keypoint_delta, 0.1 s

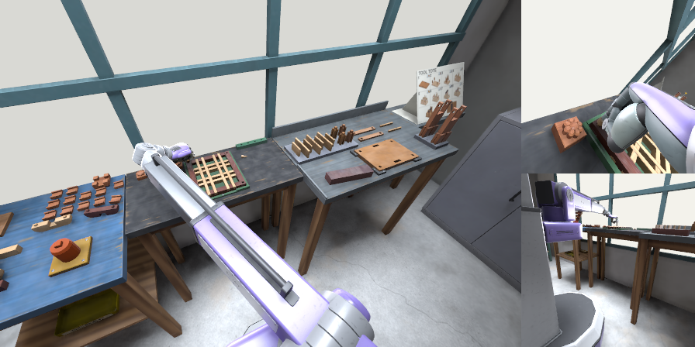R -333 618 757, 11 94 32, 57 -33 75, 0, tips 22 45 80, 17 52 120, 6 36 87, -9 31 78, -20 32 71. Base. Camera 1487, 0 68 73, 100 0 0

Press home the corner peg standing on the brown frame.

R500507501500500497500500498t500499500i500498499m500500500r500500500l500500500 B500500500
